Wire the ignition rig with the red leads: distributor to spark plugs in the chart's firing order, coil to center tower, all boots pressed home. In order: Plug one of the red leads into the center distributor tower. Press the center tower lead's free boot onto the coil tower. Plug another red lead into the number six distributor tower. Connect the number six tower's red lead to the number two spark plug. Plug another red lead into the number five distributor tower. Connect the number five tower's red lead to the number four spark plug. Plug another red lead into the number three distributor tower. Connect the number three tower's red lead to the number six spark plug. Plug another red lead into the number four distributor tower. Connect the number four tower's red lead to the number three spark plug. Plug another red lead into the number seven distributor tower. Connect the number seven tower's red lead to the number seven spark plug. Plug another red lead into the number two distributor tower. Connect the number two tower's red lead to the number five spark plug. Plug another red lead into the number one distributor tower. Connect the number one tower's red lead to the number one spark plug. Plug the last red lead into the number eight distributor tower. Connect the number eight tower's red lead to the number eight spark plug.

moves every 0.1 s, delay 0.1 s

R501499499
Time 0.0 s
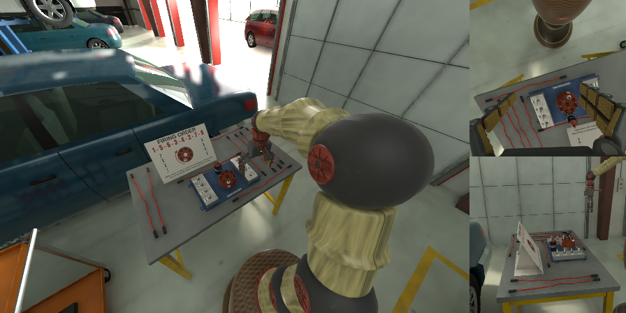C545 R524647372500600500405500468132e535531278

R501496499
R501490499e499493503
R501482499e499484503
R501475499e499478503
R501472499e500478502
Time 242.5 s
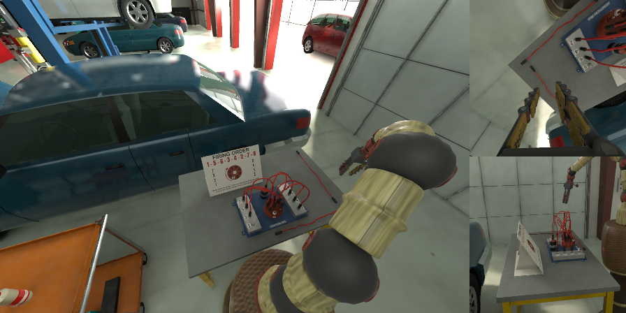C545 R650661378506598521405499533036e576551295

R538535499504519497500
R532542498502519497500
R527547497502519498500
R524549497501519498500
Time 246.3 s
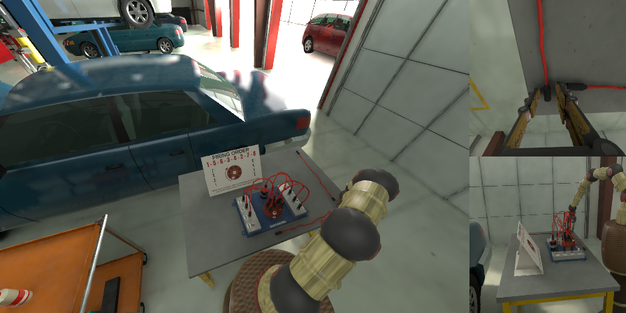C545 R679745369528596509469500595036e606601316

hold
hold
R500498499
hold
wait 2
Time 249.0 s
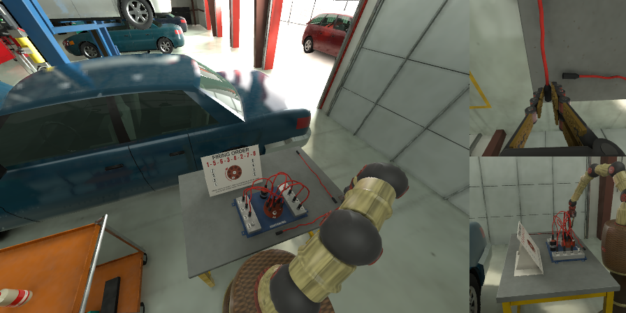C545 R679732369527596509469499595017e603592314

R495480497498499506500
R493477497498499507500
R492470496497499509500
R490466495496499511500
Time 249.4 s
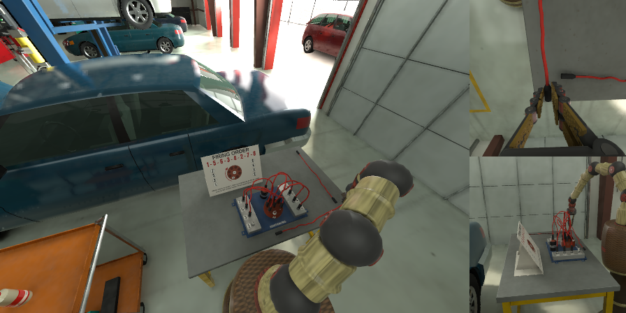C545 R678726368520598507468499595017e603588313

R489461496495499513500
R488457496495499515500
R486452495494499516500
R484448494493499517500
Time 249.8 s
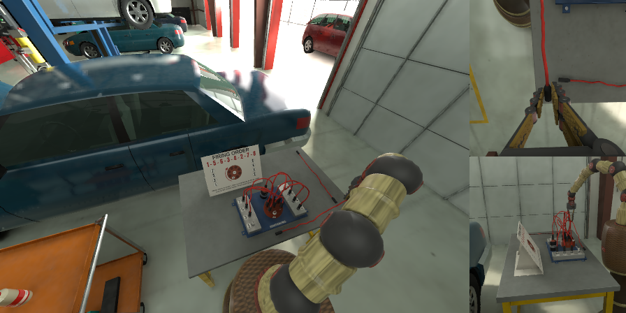C545 R673711367504600502466500594017e603582311

R480447493493498518500
R477448493493498517500
R473451493493499516500
R470453492494499515500
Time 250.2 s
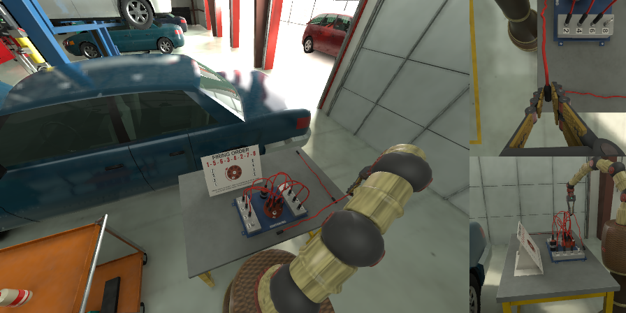C545 R666691365482598494464499593017e604578310

R466456492494499514500
R464458491495499512500
R460462491495499510500
R457463490496499509500
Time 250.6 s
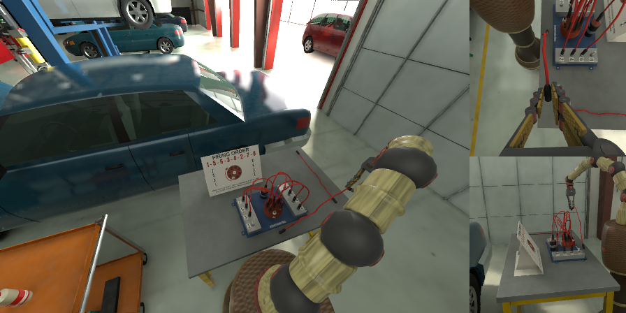C545 R653674363465593486463500593017e601572310

R453467490497499508500
R450469489497499507500
R448472489497499506500
R446473489498499505500
